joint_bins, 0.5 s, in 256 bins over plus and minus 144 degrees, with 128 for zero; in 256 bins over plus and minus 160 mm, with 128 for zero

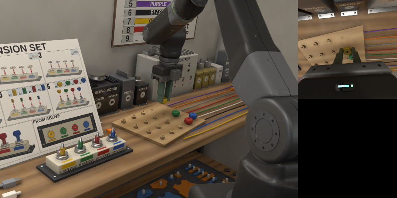R joints -9 56 66 0 58 -23, 672 34 67, 0 0 -100, 54 -84 0, 27. Torso joints 462. Base. Camera -448 431 492, 90 -28 -34, -25 -96 11

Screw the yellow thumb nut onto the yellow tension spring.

121 121 137 128 127 135 31 128 128 128 128
